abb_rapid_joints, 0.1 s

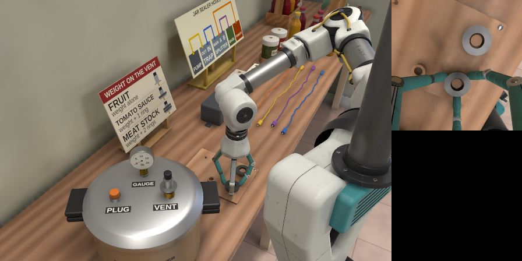R joints 103 47 -122 121 -97 66 60, 379 -152 23, 0 0 -100, -97 -23 0, 40, tips 0 -26 199, 24 14 199, -22 13 199. Torso joints 341. Camera -148 408 822, 62 -49 -61, -62 -78 0
MoveAbsJ [103.4,47.1,-122.1,120.7,-96.6,65.8,59.7], vmax, fine, tool0;
g_MoveTo 40.0;
Set_thumb [0.0,-25.6,198.9];
Set_index [24.0,13.5,199.1];
Set_middle [-22.5,13.4,199.1];
Set_torso [341.0];

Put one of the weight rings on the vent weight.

g_MoveTo 25.0;
Set_thumb [0.0,-13.7,196.1];
Set_index [7.7,4.2,194.2];
Set_middle [-6.6,3.9,194.4];
